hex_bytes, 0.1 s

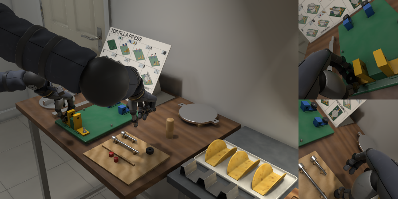R -33 567 958, 0 100 0, 40 0 92, 36, tips 15 21 124, 24 73 125, 6 72 125, -10 40 67, -22 39 59. L -329 652 1126, -1 100 1, -53 0 -85, 17, tips 21 -29 124, 24 -64 126, 6 -59 124, -10 -40 60, -21 -40 54. Base. Camera 699, 0 46 89, 100 0 0

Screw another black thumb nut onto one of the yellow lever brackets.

800800800800800800A048008008008008008008008008008008008008008008007FE8007FB800806A21FEC7F77F27FE8008008007FF80D7FE8008008007FC7F37F0800800800
